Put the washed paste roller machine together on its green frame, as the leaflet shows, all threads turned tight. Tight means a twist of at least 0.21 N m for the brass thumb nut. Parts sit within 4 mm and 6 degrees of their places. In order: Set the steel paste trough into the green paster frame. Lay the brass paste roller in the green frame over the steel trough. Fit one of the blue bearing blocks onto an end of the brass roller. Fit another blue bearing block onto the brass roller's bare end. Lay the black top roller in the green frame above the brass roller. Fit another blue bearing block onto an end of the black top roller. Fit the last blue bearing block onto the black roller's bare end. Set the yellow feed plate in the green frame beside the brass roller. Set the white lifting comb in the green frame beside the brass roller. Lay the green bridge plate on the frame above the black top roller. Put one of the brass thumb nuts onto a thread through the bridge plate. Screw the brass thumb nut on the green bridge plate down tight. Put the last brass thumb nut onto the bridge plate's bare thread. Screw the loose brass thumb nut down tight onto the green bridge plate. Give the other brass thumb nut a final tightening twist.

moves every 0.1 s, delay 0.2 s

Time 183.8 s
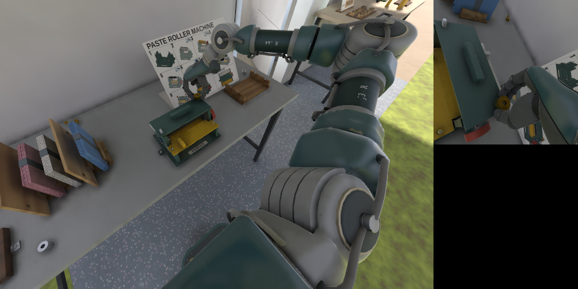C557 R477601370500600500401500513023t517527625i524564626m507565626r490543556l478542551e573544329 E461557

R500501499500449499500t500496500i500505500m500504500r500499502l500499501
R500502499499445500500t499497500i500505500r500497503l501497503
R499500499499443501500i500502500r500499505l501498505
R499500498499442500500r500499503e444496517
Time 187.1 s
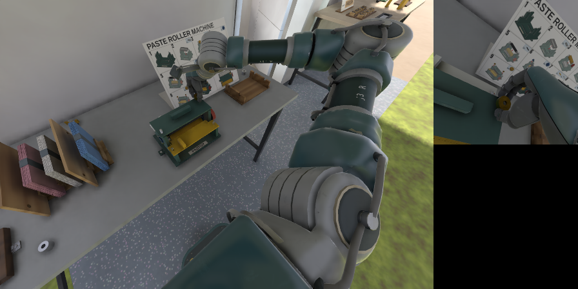C557 R477601370501600500446500584020t516529625i524562626m506564626r490540565l479539558e572545330 E461557

R500501499500528500500t500515496m500493497r500500497l501501498
R500501499500542499500i498494498r500500497l500500498
R500501499500552499500r500500497l500500498e457481517
R500501499500556499500i499493498m499492497r500501497l500500498
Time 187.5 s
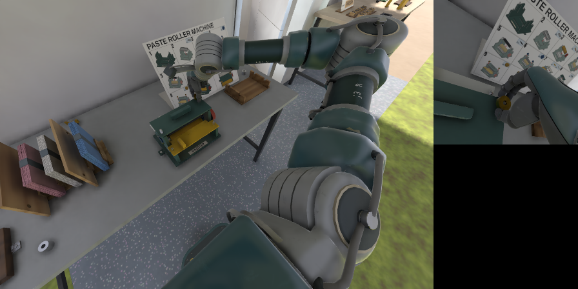C557 R477601370500600500464500593019t516529625i524562626m506564626r490540561l479539555e568543332 E461557

R501500499501557499500t501516495i499493498l500501498
R501501499501557499500t501518495m499491497
R501501499501558499500r499501499l500501499e453498509
R501501499500558500500i499492498l500501499e455495505
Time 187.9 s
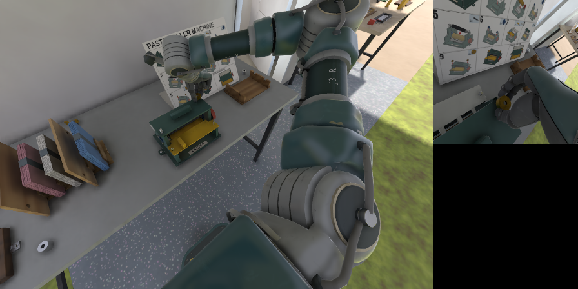C557 R478601370500600500540500592019t515529625i524562625m506564626r491540557l479540552e549537339 E461557

R501501498500557500500t501518494r499502499e461494502
R501501498501557499500e466493499
R501501498501557499500l500501500
R500500498501557500500e482506501
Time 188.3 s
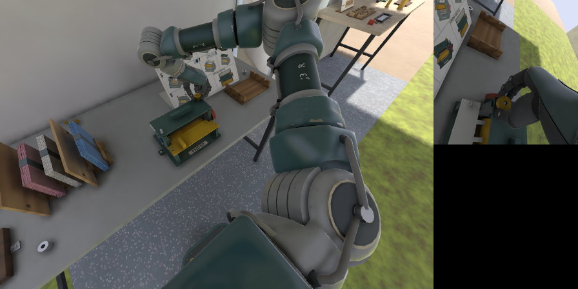C557 R478601370500600500591500541019t515529625i524562626m506564626r490541556l478541551e531535341 E461557

R501501499500557500500
R500501498500557500500
R500501498501556500500
R500501498501556500500
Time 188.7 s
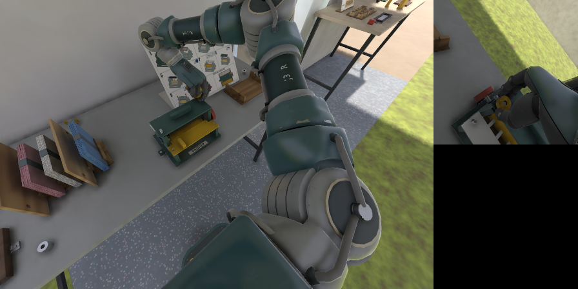C557 R478601370501600500587499450019t515529625i524561626m506563626r490543556l478542551e522537341 E461557

R500501499501557500500e526506501
R500501499501557500500
R500500499501557500500
R500500499501557501500
